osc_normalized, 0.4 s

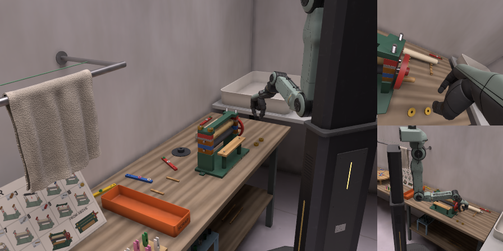R 538 -29 167, 1 -1 -100, 99 15 0, 12, tips 20 35 147, 21 80 149, 8 53 88, -13 48 79. Base. Camera -1038 856 866, 88 -27 -39, -31 -95 -3

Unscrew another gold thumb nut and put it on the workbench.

[-0.220, 0.506, 0.421, 0.008, 0.001, 0.426, 0.64, -0.001, -0.014, 0.004, 0.000, 0.000, 0.000, 0.000, 0.000, 0.000, 0.000, 0.000, 0.000, 0.000, 0.000, 0.000]
